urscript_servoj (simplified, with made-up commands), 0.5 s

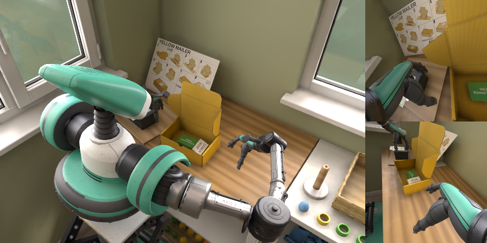R joints 66 72 -67 100 118 -60 -24, 451 -232 938, -31 29 -90, 68 73 0, 96, tips 15 -12 123, 24 105 124, 7 106 125, -10 40 66, -22 39 60. L joints 39 51 -41 128 27 -97 85, 470 199 929, 8 -15 -99, -85 -53 1, 76, tips 15 -2 125, 24 -92 125, 6 -93 125, -10 -40 66, -22 -39 59. Torso joints 265. Base. Camera -333 -578 1886, 58 46 -67, 61 -79 -1
right: servoj([1.1462, 1.2632, -1.1682, 1.7423, 2.0634, -1.0540, -0.4192])
right: rq_move(0)
right: set_thumb([0.015, -0.012, 0.123])
right: set_index([0.024, 0.105, 0.124])
right: set_middle([0.007, 0.106, 0.125])
right: set_ring([-0.010, 0.040, 0.066])
right: set_little([-0.022, 0.039, 0.060])
left: servoj([0.6796, 0.8944, -0.7144, 2.2318, 0.4689, -1.6899, 1.4817])
left: rq_move(54)
left: set_thumb([0.015, -0.002, 0.125])
left: set_index([0.024, -0.092, 0.125])
left: set_middle([0.006, -0.093, 0.125])
left: set_ring([-0.010, -0.040, 0.066])
left: set_little([-0.022, -0.039, 0.059])
set_torso([0.265])
set_base([0.000, 0.000, 0.0000])

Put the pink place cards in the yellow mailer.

right: servoj([1.1483, 1.2633, -1.1674, 1.7429, 2.0626, -1.0558, -0.4172])
right: set_little([-0.021, 0.039, 0.060])
left: servoj([0.7164, 1.0054, -0.6157, 1.9705, 0.5374, -1.7175, 1.4938])
left: rq_move(47)
left: set_thumb([0.015, 0.000, 0.125])
left: set_index([0.024, -0.093, 0.125])
left: set_ring([-0.010, -0.040, 0.065])
left: set_little([-0.021, -0.039, 0.060])
set_base([0.000, 0.000, 0.0001])
